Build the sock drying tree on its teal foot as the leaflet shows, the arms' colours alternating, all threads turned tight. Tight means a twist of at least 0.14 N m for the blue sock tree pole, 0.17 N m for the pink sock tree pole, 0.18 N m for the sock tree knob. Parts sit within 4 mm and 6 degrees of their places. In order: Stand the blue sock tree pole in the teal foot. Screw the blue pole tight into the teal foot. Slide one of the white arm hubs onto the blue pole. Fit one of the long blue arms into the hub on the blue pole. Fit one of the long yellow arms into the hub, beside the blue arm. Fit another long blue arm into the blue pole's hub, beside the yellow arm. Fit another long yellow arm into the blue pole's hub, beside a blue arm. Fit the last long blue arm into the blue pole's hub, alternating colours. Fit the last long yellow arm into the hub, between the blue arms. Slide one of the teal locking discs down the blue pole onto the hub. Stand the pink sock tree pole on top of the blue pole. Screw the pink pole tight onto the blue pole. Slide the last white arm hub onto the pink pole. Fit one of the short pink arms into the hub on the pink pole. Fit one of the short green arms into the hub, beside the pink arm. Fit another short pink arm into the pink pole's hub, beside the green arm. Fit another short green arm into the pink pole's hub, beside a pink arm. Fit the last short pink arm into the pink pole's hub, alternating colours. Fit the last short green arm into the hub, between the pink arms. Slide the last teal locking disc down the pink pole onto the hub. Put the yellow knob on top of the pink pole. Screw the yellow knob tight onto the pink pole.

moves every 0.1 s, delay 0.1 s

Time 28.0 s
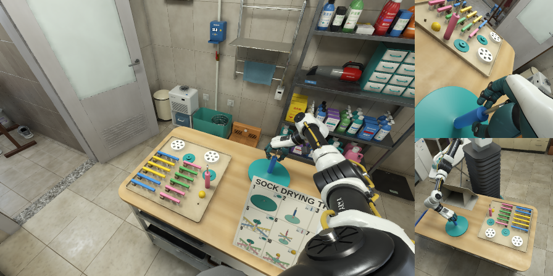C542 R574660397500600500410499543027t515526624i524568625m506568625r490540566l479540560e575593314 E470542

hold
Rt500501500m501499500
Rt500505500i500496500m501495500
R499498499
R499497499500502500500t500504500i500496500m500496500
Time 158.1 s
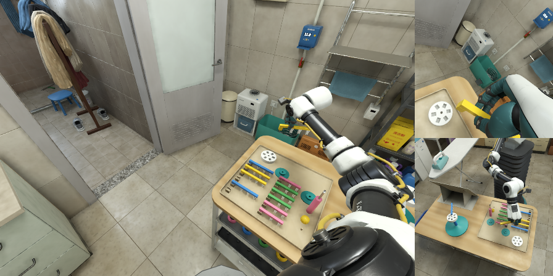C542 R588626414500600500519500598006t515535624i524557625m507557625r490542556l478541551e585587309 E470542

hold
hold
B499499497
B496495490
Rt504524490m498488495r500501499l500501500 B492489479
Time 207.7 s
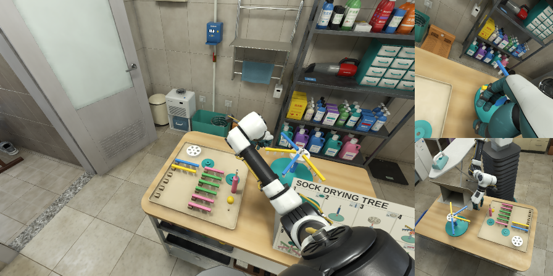C542 R545637390500600500565500576020t515529624i524564625m507565626r490540566l478539560e552619304 E470542

B538515572
B536514570
B531512562
B527510552
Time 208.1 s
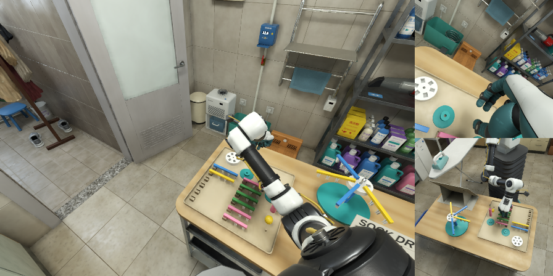C542 R546637389500600500565500576020t515529624i524564625m507565626r490540566l478539560e555618302 E470542

B520508539
B513505525
hold
hold
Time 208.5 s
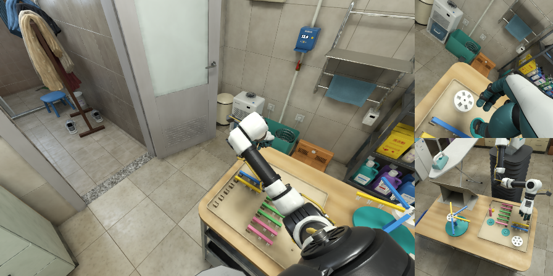C542 R547637389501600500565500576020t515529624i524564625m507565626r490540566l478539560e559618299 E470542

hold
hold
hold
hold
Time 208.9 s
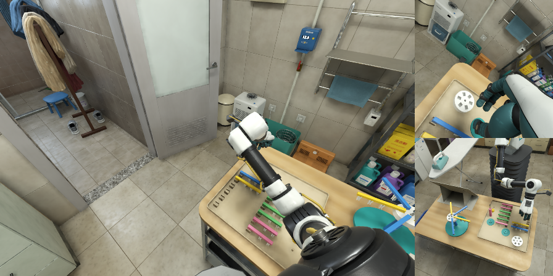C542 R546637390500600500565500576020t515529624i524564625m507565626r490540566l478539560e557618301 E470542

hold
hold
hold
R500509499
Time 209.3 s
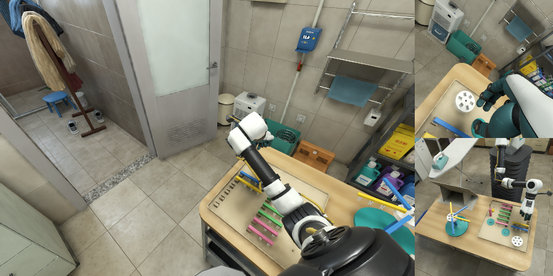C542 R546637389500600500565500576020t515529624i524564625m507565626r490540566l478539560e557618300 E470542

R499521499
R498537499
R498547499
R498554499
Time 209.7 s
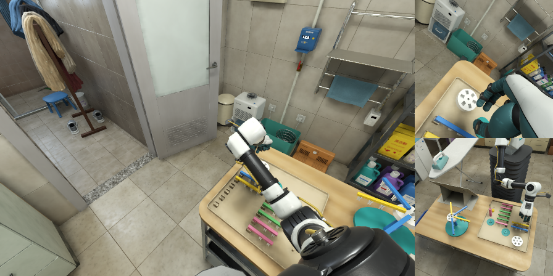C542 R546645390500600500565500576020t515529624i524564625m507565626r490540566l478539560e556620298 E470542

R499555500
R499550500
R499543499
R499532499
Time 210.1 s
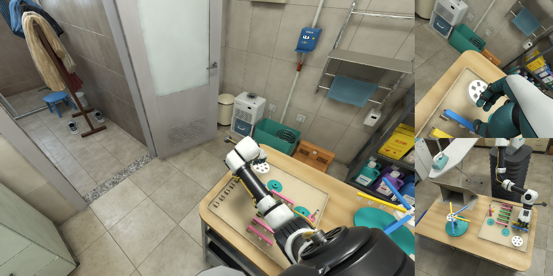C542 R546668390500600499565500576020t515529624i524564625m507565626r490540566l478539560e550625292 E470542

R499522499
R499510499
R499503499
hold
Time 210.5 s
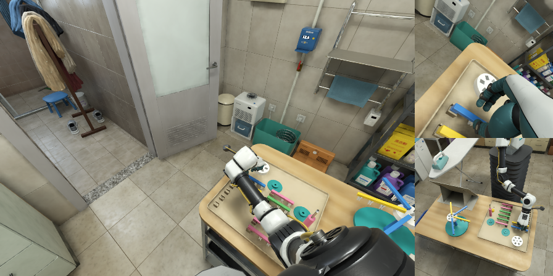C542 R545676390500600500565500576020t515529624i524564625m507565626r490540566l478539560e548626292 E470542

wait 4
R500498500
hold
hold
hold
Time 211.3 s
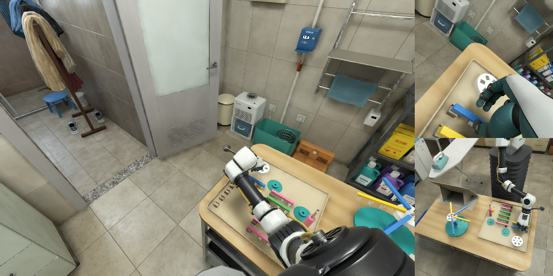C542 R545676390500600500565500576020t515529624i524564625m507565626r490540566l478539560e548626292 E470542

R498509499
R498519499
R498522499
R499516500
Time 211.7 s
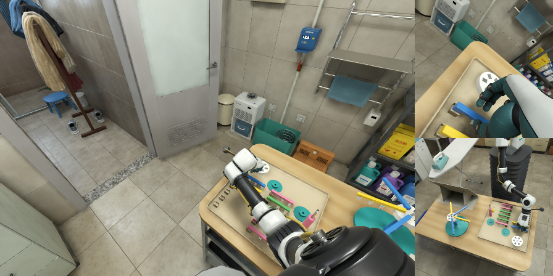C542 R545680390500600500565500576020t515529624i524564625m507565626r490540566l478539560e546627292 E470542

R499508499
hold
R500499499
hold
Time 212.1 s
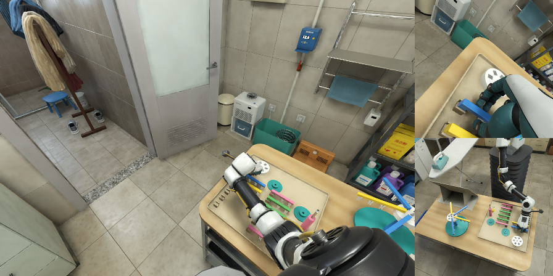C542 R545685390500600500565500576020t515529624i524564625m507565626r490540566l478539560e545627292 E470542

hold
Rt500504500i500496500m500494499
hold
Rt500504500i500495500m500495500
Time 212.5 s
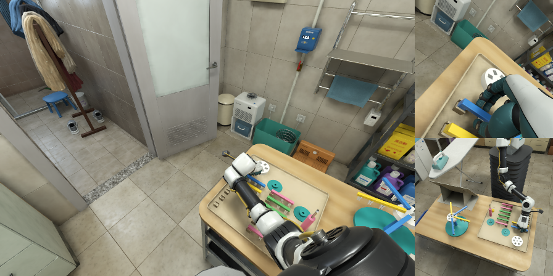C542 R545685390500600500565500576015t515531624i524562625m507561625r490540566l478539560e544627292 E470542

Rt500503500i500495500m500496500
Rt500503500i500495500m500495500
Rt500501500i500499500m500499500
Rt501510497i499496498m499496498r500500499l500500499
